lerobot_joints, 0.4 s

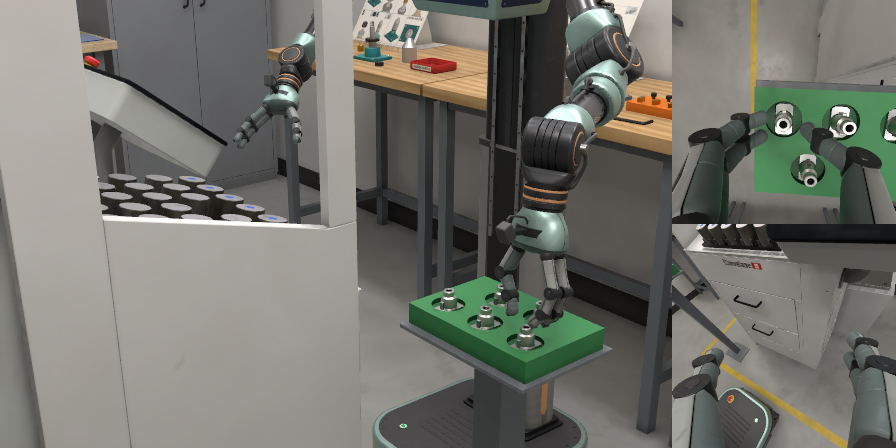R joints -48 64 112 135 -10 3, 373 -327 92, 65 50 -57, 53 -84 -12, 126, tips 0 -75 146, 12 74 147, -12 74 147. L joints 23 44 53 43 -73 65, 511 622 61, 20 5 -98, 2 -100 -4, 34, tips 0 26 146, 12 -24 146, -12 -25 147. Torso joints 893. Base. Camera 1365 1428 620, -52 -78 -35, -83 56 -3
{"right_j1.pos": -48.1, "right_j2.pos": 63.6, "right_j3.pos": 112.3, "right_j4.pos": 135.1, "right_j5.pos": -10.3, "right_j6.pos": 2.9, "right_grip.pos": 100, "right_thumb_x.pos": 0.0, "right_thumb_y.pos": -74.9, "right_thumb_z.pos": 145.6, "right_index_x.pos": 11.5, "right_index_y.pos": 73.7, "right_index_z.pos": 146.7, "right_middle_x.pos": -11.5, "right_middle_y.pos": 73.7, "right_middle_z.pos": 146.7, "left_j1.pos": 23.1, "left_j2.pos": 44.2, "left_j3.pos": 52.6, "left_j4.pos": 42.6, "left_j5.pos": -73.3, "left_j6.pos": 65.3, "left_grip.pos": 27, "left_thumb_x.pos": 0.0, "left_thumb_y.pos": 26.1, "left_thumb_z.pos": 145.5, "left_index_x.pos": 11.5, "left_index_y.pos": -24.4, "left_index_z.pos": 146.4, "left_middle_x.pos": -11.5, "left_middle_y.pos": -25.2, "left_middle_z.pos": 146.9, "t1.pos": 893.0, "forward.pos": 0.0, "left.pos": 0.0, "turn_left.pos": 0.0}

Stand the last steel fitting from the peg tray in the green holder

{"right_j1.pos": -47.8, "right_j2.pos": 63.4, "right_j3.pos": 112.1, "right_j4.pos": 134.0, "right_j5.pos": -10.5, "right_j6.pos": 4.0, "right_grip.pos": 100, "right_thumb_x.pos": 0.0, "right_thumb_y.pos": -74.9, "right_thumb_z.pos": 145.6, "right_index_x.pos": 11.5, "right_index_y.pos": 73.6, "right_index_z.pos": 146.8, "right_middle_x.pos": -11.5, "right_middle_y.pos": 73.6, "right_middle_z.pos": 146.8, "left_j1.pos": -1.4, "left_j2.pos": 64.3, "left_j3.pos": 76.2, "left_j4.pos": 70.8, "left_j5.pos": -60.4, "left_j6.pos": 75.0, "left_grip.pos": 47, "left_thumb_x.pos": 0.0, "left_thumb_y.pos": 38.9, "left_thumb_z.pos": 146.0, "left_index_x.pos": 11.5, "left_index_y.pos": -37.9, "left_index_z.pos": 147.1, "left_middle_x.pos": -11.5, "left_middle_y.pos": -38.2, "left_middle_z.pos": 146.8, "t1.pos": 893.0, "forward.pos": 0.0, "left.pos": -0.1, "turn_left.pos": 0.0}
